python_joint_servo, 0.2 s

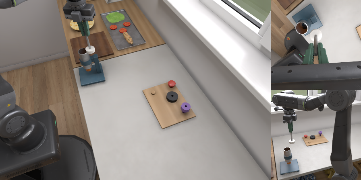R joints -37 17 75 0 88 -22, 446 212 313, 1 0 -100, 86 -50 1, 9. Torso joints 391. Base. Camera 413 -505 792, 20 57 -79, 93 -36 -2
arm.servo_j([-0.654, 0.292, 1.310, -0.006, 1.537, -0.390])
arm.gripper.move(0.009)
torso.move(0.391)
base.move(0.000, 0.000, 0.000)

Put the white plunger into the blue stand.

arm.servo_j([-0.751, 0.282, 1.326, -0.003, 1.530, -0.396])
arm.gripper.move(0.000)
